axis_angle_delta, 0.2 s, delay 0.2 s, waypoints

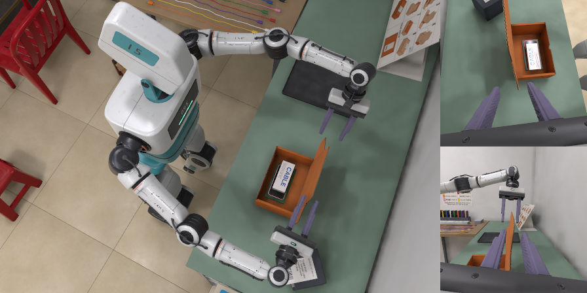R 636 -97 1104, 1 100 -1, 99 -1 -13, 32. L 623 174 1081, -5 -41 -91, -99 -7 9, 60. Base. Camera 568 -503 2422, -19 33 -93, 91 42 -4

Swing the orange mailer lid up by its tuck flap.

right position: 0.0 1.1 0.0; rotation: 0.01 -0.07 1.00 0.5
left position: 0.0 0.0 0.0
base: 0.1 0.0 0.0
